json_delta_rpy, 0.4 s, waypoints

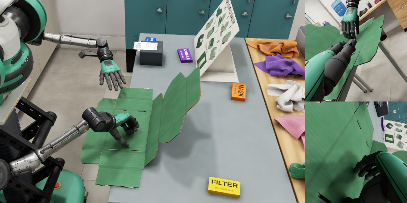R 487 -69 818, 50 3 -86, 3 100 5, 52, tips 14 14 124, 21 81 125, 4 80 125, -13 81 122, -28 83 110. L 365 246 802, 18 -41 -89, -35 82 -45, 29, tips 55 -104 74, 27 -143 97, 5 -153 102, -18 -145 97, -40 -123 85. Base. Camera 638 -1042 1719, -5 80 -60, 100 8 2

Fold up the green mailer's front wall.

{"right": {"position": {"x": -2.0, "y": -1.0, "z": -14.0}, "rotation": {"roll": -0.8, "pitch": 13.7, "yaw": -0.2}, "grip": 0.38, "thumb": {"thumb_x": 15.8, "thumb_y": 3.0, "thumb_z": 0.0}, "index": {"index_x": 2.1, "index_y": -4.1, "index_z": 0.0}, "middle": {"middle_x": -0.2, "middle_y": -0.3, "middle_z": 0.2}, "ring": {"ring_x": 0.0, "ring_y": -0.2, "ring_z": 0.0}, "little": {"little_x": 0.0, "little_y": -0.1, "little_z": 0.0}}, "left": {"position": {"x": -82.3, "y": -59.5, "z": -13.8}, "rotation": {"roll": -1.3, "pitch": 0.3, "yaw": 6.2}, "index": {"index_x": -0.6, "index_y": -0.3, "index_z": 0.0}, "ring": {"ring_x": 0.0, "ring_y": -0.1, "ring_z": -0.1}, "little": {"little_x": -0.2, "little_y": -0.9, "little_z": -1.3}}, "base": {"forward": -0.1, "left": 0.2, "turn_left": 0.0}}
